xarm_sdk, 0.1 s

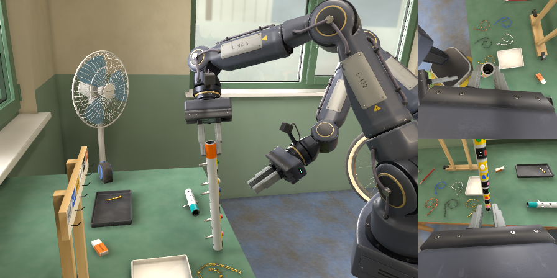R 402 216 180, 43 73 -53, 86 -50 0, 20. L 464 326 289, -43 34 -84, 74 66 -11, 25. Camera -31 913 582, 61 -72 -33, -75 -66 4
right.set_servo_cartesian([402.3, 215.8, 179.5, 179.7, -57.9, 60.1])
right.set_gripper_position(152)
left.set_servo_cartesian([463.5, 326.3, 288.7, -172.7, -32.5, 128.1])
left.set_gripper_position(191)

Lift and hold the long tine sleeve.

right.set_servo_cartesian([401.6, 215.9, 179.8, 179.7, -57.9, 60.2])
left.set_servo_cartesian([467.1, 326.5, 289.2, -172.3, -32.6, 127.3])
left.set_gripper_position(3)
